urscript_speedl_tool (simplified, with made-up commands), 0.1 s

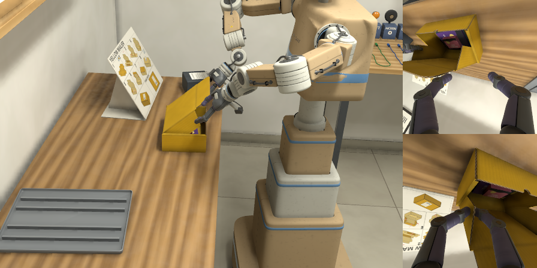R 10 929 1956, -70 67 -24, 33 0 -94, 0, tips 0 -6 144, 0 7 147. L 27 852 1679, -58 69 44, -26 35 -90, 70, tips 0 43 146, 0 -43 147. Base. Camera 1048, 2 49 87, 100 -3 0

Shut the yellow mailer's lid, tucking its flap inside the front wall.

right: speedl(in_tool([0.000, 0.000, 0.000, 0.00, 0.00, 0.00]), a=5)
right: rq_move(255)
right: set_thumb([0.000, 0.000, 0.000])
right: set_index([0.000, 0.000, 0.000])
left: speedl(in_tool([-0.053, -0.055, -0.084, -0.39, 0.19, -1.41]), a=5)
left: rq_move(112)
left: set_thumb([0.000, 0.000, 0.000])
left: set_index([0.000, 0.000, 0.000])
set_base([0.000, 0.000, 0.00])
